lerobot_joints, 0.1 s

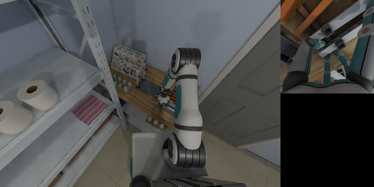R joints 6 54 110 -14 20 -133, 504 -65 33, -6 -8 -99, -77 64 0, 28, tips 0 -22 146, 113 -37 129, 13 18 146, -13 18 147, -113 -37 129. Torso joints 857. Base. Camera 15 182 952, 57 -3 -82, -6 -100 0
{"j1.pos": 5.8, "j2.pos": 53.9, "j3.pos": 109.6, "j4.pos": -14.1, "j5.pos": 20.2, "j6.pos": -132.9, "grip.pos": 18, "thumb_x.pos": 0.0, "thumb_y.pos": -22.4, "thumb_z.pos": 146.4, "index_x.pos": 112.7, "index_y.pos": -36.6, "index_z.pos": 129.2, "middle_x.pos": 12.7, "middle_y.pos": 17.9, "middle_z.pos": 146.3, "ring_x.pos": -13.2, "ring_y.pos": 17.8, "ring_z.pos": 147.0, "little_x.pos": -112.8, "little_y.pos": -36.5, "little_z.pos": 129.0, "t1.pos": 856.9, "forward.pos": 0.0, "left.pos": 0.0, "turn_left.pos": 0.0}

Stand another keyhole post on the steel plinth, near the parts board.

{"j1.pos": 5.7, "j2.pos": 53.9, "j3.pos": 109.6, "j4.pos": -14.1, "j5.pos": 20.2, "j6.pos": -132.9, "grip.pos": 13, "thumb_x.pos": 0.0, "thumb_y.pos": -18.4, "thumb_z.pos": 146.4, "index_x.pos": 112.5, "index_y.pos": -36.6, "index_z.pos": 128.9, "middle_x.pos": 10.7, "middle_y.pos": 14.4, "middle_z.pos": 146.3, "ring_x.pos": -9.7, "ring_y.pos": 13.8, "ring_z.pos": 146.0, "little_x.pos": -112.1, "little_y.pos": -36.7, "little_z.pos": 129.4, "t1.pos": 856.9, "forward.pos": 0.0, "left.pos": -0.1, "turn_left.pos": 0.0}
